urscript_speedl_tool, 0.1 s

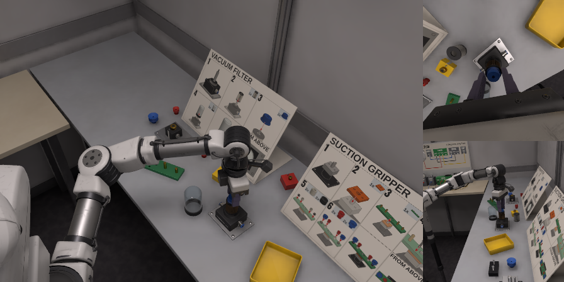R 73 889 649, 1 100 -1, 24 -1 -97, 36. Camera 1010, 1 71 70, 100 -1 0

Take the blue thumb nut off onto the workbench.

speedl(in_tool([0.000, -0.001, 0.003, 0.00, 0.00, 0.03]), a=5)
rq_move(255)
